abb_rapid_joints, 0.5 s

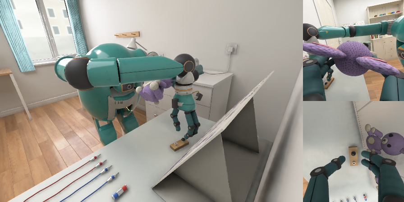R joints 119 34 -77 76 -89 89 -106, 566 11 60, 7 -2 -100, 99 -10 7, 38, tips 0 -29 146, 12 27 147, -12 27 147. L joints 25 49 9 133 -50 50 -159, 366 109 194, 10 -99 12, -97 -12 -23, 81, tips 0 49 145, 12 -49 147, -12 -49 146. Torso joints 382. Base. Camera 855 -341 380, -74 54 -40, 61 79 -5
T_ROB_R: MoveAbsJ [118.5,33.5,-77.4,75.6,-88.9,89.2,-106.3], vmax, fine, tool0;
T_ROB_R: g_MoveTo 38.2;
T_ROB_R: Set_thumb [0.0,-28.6,145.8];
T_ROB_R: Set_index [11.5,26.8,146.9];
T_ROB_R: Set_middle [-11.5,26.7,146.6];
T_ROB_L: MoveAbsJ [24.8,49.1,8.6,132.8,-49.5,50.5,-159.1], vmax, fine, tool0;
T_ROB_L: g_MoveTo 80.8;
T_ROB_L: Set_thumb [0.0,49.0,145.4];
T_ROB_L: Set_index [11.5,-49.2,146.7];
T_ROB_L: Set_middle [-11.5,-48.7,146.3];
Set_torso [382.1];
Set_base [0.0,0.0,0.0];

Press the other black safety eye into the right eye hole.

T_ROB_R: MoveAbsJ [117.3,33.2,-77.9,75.8,-89.8,88.0,-106.1], vmax, fine, tool0;
T_ROB_R: g_MoveTo 24.3;
T_ROB_R: Set_thumb [0.0,-20.0,145.8];
T_ROB_R: Set_index [11.5,19.0,146.9];
T_ROB_R: Set_middle [-11.5,19.8,146.6];
T_ROB_L: MoveAbsJ [24.9,49.1,8.5,132.7,-49.4,50.5,-159.1], vmax, fine, tool0;
T_ROB_L: g_MoveTo 65.9;
T_ROB_L: Set_thumb [0.0,22.3,141.9];
T_ROB_L: Set_index [11.5,-26.0,144.8];
T_ROB_L: Set_middle [-11.5,-26.4,144.5];
